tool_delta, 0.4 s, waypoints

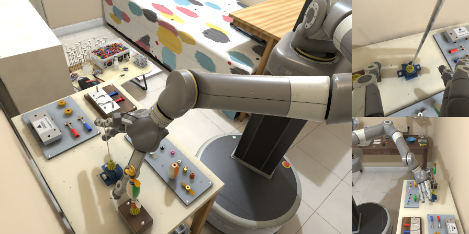R -116 550 370, -62 76 -19, -34 -4 94, 152, tips 0 -89 177, 30 119 162, 0 87 179, -30 119 162. Base. Camera 623, 6 71 70, 100 -9 0

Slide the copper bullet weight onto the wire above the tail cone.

R504501471501499500469t500515499i500505495m500481499r500505495 B500500500
